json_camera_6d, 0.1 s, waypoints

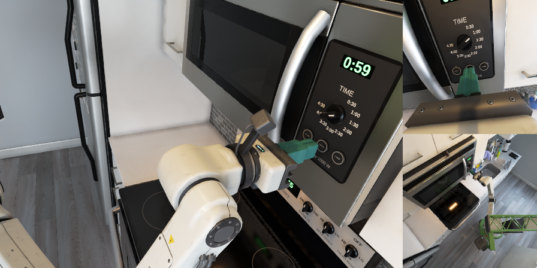R 183 26 478, 90 -16 41, 43 53 -73, 0. Camera 1815, 10 -83 -54
{"arm": {"position": [0.183, 0.026, 0.478], "rotation": [0.106, -0.833, -0.544, 0.429, 0.531, -0.730], "gripper": 0.000}}

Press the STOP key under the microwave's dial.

{"arm": {"position": [0.144, 0.032, 0.460], "rotation": [0.104, -0.833, -0.543, 0.438, 0.529, -0.727], "gripper": 0.040}}
